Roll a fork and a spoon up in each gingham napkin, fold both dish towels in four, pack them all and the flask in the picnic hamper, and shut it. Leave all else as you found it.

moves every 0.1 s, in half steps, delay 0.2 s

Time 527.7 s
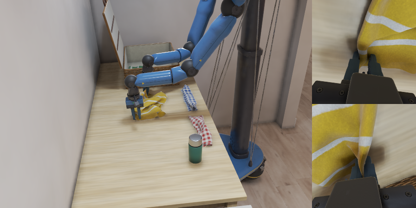C531 R468727655486599502402486512007e544670696 L457731595504600499600496507022e534661603

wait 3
L500506500501500501490
L500506500501500501490
L500506500500500500490
hold
L500506500500500500493
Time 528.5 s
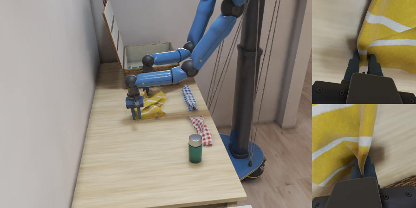C531 R468727655486599502402486512007e544670696 L457731595503600500600497507018e534661603

L500506500500500500493
L500506500501500501493
hold
L500506500500500500500
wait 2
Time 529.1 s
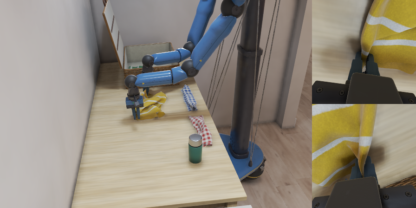C531 R468727655486599502402486512007e544670696 L457731595503600500600497507008e534662603

hold
hold
hold
hold
hold
L503508500
hold
L503506500
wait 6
L503508500
hold
L503506500
hold
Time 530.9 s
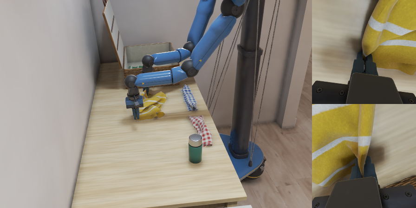C531 R468727655486599502402486512007e544670696 L457731595503600500600497507007e534661603

hold
hold
hold
hold
hold
L503508500
hold
L503506500
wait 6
L503508500
hold
L503506500
hold
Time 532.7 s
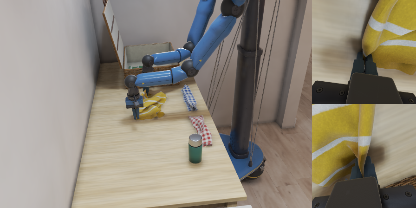C531 R468727655486599502402486512007e544670696 L457731595503600500600497507007e534661603

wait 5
L503508500
hold
hold
hold
R500496500 L504498499500504503500
R500490500 L507488496501508507500
R503482497500500503500 L510474493501510513500
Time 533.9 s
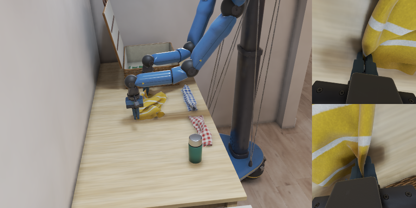C531 R468727655486599502402486512007e544670696 L457731595503600500600497507007e534661603

R509474498 L514462492501514516500
R513470499500500503500 L519458494502516517500
R511468498500498503500 L520456492502514517500
R511466498500498506500 L520454492499512517500
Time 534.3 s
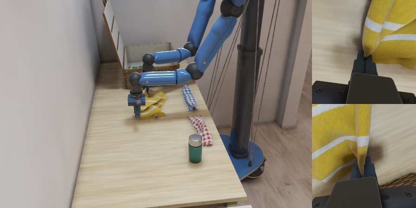C531 R469722654485599502402485512007e546670696 L459725593493600501600507497006e544668603

R514462498498500507500 L523454492501510516500
R521458497497502511500 L526452493502506517490
R527452497498502515500 L529448493502502517500
R533446497496500517500 L533446494501500516500
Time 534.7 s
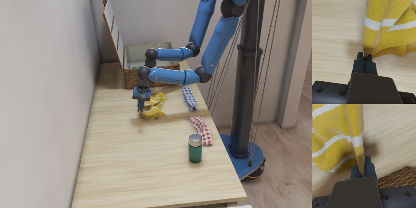C531 R472715654481598501403481512007e548672697 L464716592482598502598519489006e552671603

R537442496496500517500 L534446493501500516500
R538442497498500515500 L534446493504500516500
R537444496498500515500 L534446493504500516500
R537446496496502517500 L534446493501500516500
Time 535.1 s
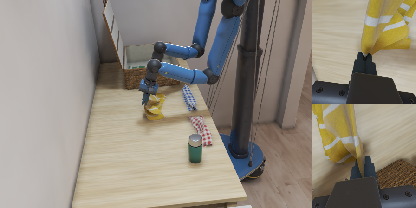C531 R479703653468595499406469513007e556674700 L471704590469595503594531488005e563675604

R534446496496502517500 L534448493501500516500
R535448497496502517500 L534448496504500516500
R534448496496502517500 L534448496504500516500
R533452497497502514500 L531452496502500514500
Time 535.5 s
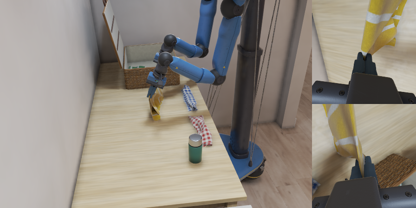C531 R487691652457590497411457515007e563676703 L478692589457590505590543489005e571677605

R528458498498500513500 L528458496501500513500
R523468498498500510500 L523468498501500510500
R517476498498502507500 L517476498501498507500
R509486498498502504500 L507486499
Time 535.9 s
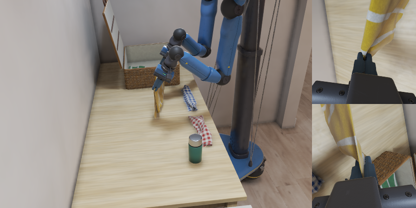C531 R494680651446584496416448517007e567677705 L486681588448585507584553490005e578677606

L501496499499500501500
R500500500
hold
hold
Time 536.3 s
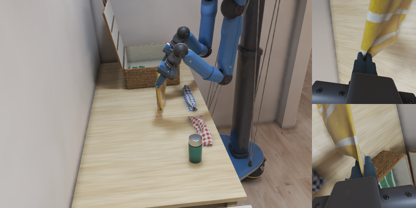C531 R496677651443582495418445518007e568677705 L488678588445583507583556490005e580678606

hold
hold
hold
hold
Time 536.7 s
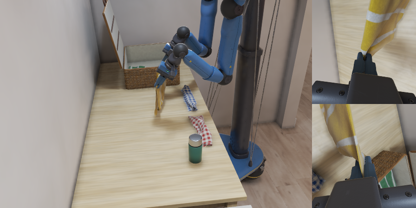C531 R496677651444582495418445518007e568677705 L488678588445583507583556490005e580678606

hold
hold
hold
hold
